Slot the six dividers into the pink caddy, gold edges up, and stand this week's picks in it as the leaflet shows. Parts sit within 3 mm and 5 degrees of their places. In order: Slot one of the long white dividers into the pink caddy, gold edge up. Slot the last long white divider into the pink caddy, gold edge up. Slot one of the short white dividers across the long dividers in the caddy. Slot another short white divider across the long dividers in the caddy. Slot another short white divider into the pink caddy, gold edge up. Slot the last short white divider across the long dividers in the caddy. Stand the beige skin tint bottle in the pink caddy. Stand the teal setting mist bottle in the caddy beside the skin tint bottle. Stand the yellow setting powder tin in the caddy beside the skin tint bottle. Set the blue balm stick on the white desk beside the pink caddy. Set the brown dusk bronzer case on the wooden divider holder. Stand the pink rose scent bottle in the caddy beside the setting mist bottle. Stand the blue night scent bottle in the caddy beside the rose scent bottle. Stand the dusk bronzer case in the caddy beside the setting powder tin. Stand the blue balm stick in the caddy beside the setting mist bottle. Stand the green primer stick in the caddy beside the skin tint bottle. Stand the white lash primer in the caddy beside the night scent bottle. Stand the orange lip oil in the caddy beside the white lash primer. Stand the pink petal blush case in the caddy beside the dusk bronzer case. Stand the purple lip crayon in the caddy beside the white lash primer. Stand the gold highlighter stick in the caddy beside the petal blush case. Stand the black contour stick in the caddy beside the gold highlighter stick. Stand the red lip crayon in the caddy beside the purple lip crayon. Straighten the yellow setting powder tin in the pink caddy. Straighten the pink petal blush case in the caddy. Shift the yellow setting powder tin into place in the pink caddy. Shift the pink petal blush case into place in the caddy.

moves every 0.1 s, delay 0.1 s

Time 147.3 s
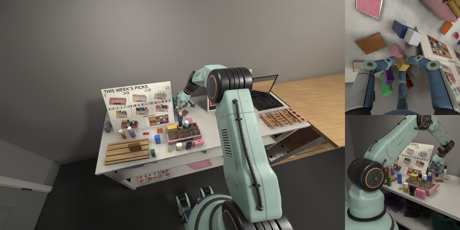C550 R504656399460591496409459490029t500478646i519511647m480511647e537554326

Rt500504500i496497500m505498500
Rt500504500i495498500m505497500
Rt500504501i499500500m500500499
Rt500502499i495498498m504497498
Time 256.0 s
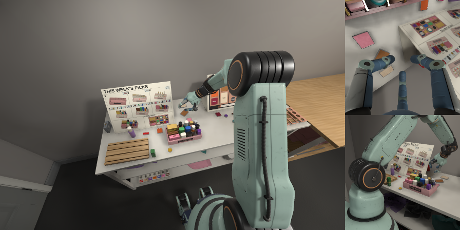C550 R513647394443581513430444544041t500472647i525514647m475514646e545539316

R478517542516484512500
R474517540513488510500
R468517537508494506500
R464516531
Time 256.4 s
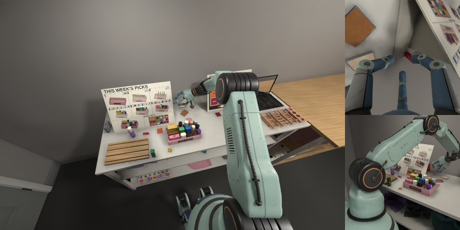C550 R504653411429569514433427516041t500472647i525514647m475514646e546559330

R464513523
R468510516
R475506509500500500500
R480503505
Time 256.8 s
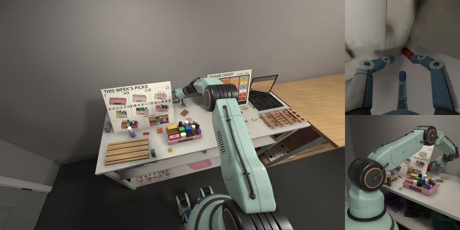C550 R490658422427567515434426514041t500472647i525514647m475514646e540574336

R488501503
R494501501
R498501500
hold
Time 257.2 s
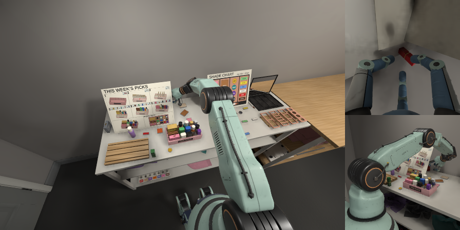C550 R484659423427567514434426513041t500472647i525514647m475514646e537578336

hold
hold
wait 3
R492502502
R484505504500501500500
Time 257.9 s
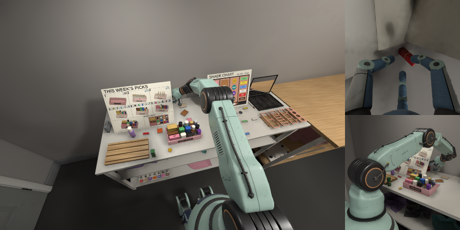C550 R484659423427567515435426513041t500472647i525514647m475514646e537578336

R480506505
R481505504
R484503503
R486501503
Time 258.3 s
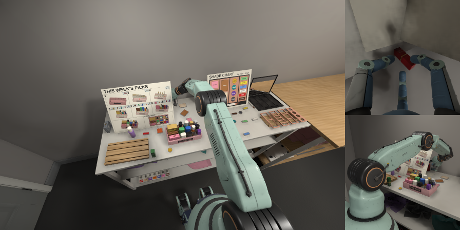C550 R476661425427567515435426514041t500472647i525514647m475514646e533582337

R489500502
R493500501
R496500501
hold
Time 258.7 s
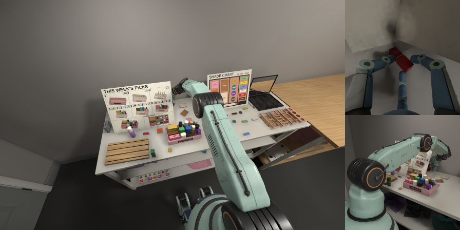C550 R472661426427567515435426514041t500472647i525514647m475514646e531585337

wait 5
Rt500504500i497498501m503498501
hold
Rt500503500
Ri497498501m503498501
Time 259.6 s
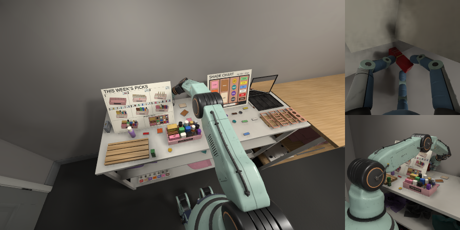C550 R471661426427567515435426514036t500475647i523513647m477513647e531586337

Ri497498501m503498501
Ri497498501m503498501
Ri496498500m504498500
Ri495497499m505497499
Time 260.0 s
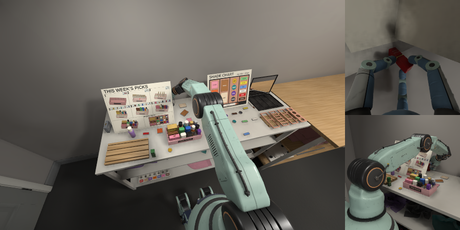C550 R471661426427567515435426514031t500475647i520511649m480512648e531586337

Ri494497498m505497499
Ri494497498m505497499
Rm505498499
hold
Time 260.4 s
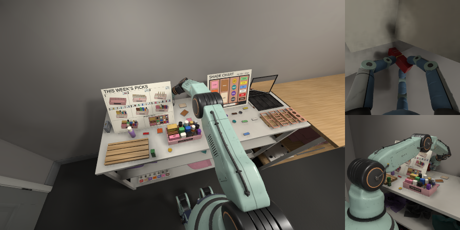C550 R471661426427567515435426514028t500475647i518510648m482509649e531585337

R500500500i495499498
R504497499
R509493498
R513493498
R517496497
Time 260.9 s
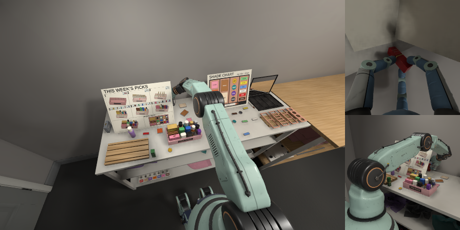C550 R473660425427567515435426514027t500475647i518509648m482508649e532583337

R528499494
R538498491
R545497488
R546496485
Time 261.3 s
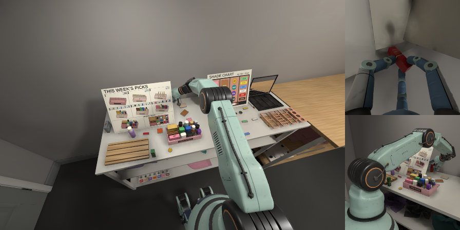C550 R483659424427567516435426514027t500475647i518510648m482508649e537576336

R545495481500499500500
R543493478500497500500
R542492475499496499500
R541491472499497499500
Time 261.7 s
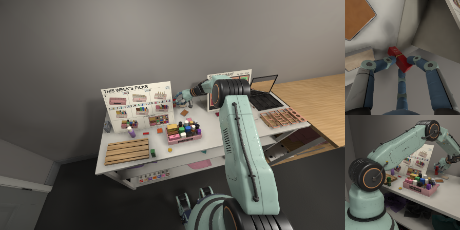C550 R504657415427566515435425513027t500475647i518510648m482508649e547566333

R540491471499497500500
R539491471500496500500
R539491471500496500500
R539491471499497500500
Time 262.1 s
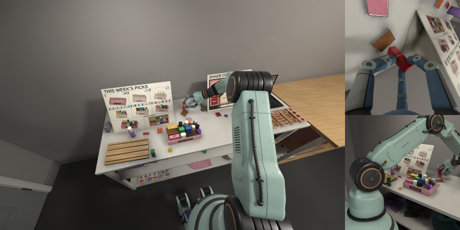C550 R522653403426567511434426510027t500475647i518510648m482508649e556556328

R539494470499497499500
R539498470499496500500
R539502470499496500500
R536506471499497500500
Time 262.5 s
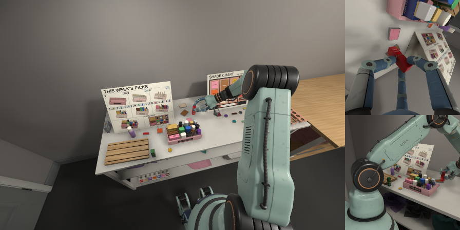C550 R539650390426567508434425507027t500475647i518510648m482508649e564550323

R528507476500497500500
R520506483
R511504490
R505502495
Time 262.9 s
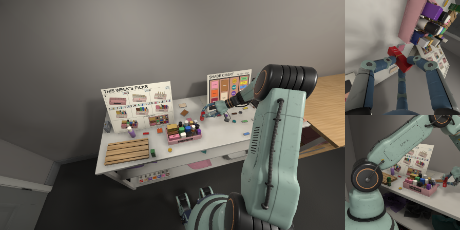C550 R552652379425566505434425505027t500475647i518510648m482508649e571549320

hold
hold
hold
hold
hold
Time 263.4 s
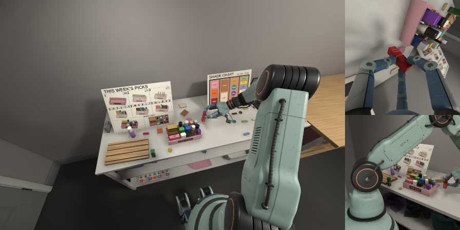C550 R553653378426567505434425505027t500475647i518510648m482508649e571549320

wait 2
R500507500502498501500
R500513500505497502500
R500515501504498502500
R500513500503499501500
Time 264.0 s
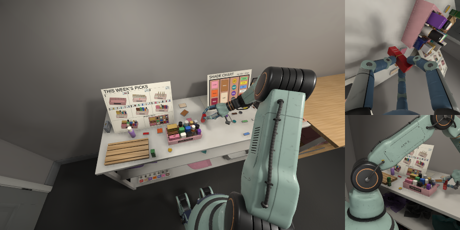C550 R553656378424565505435424500027t500475647i518510648m482508649e572551321

R499509500
R500506500
R500504500
hold
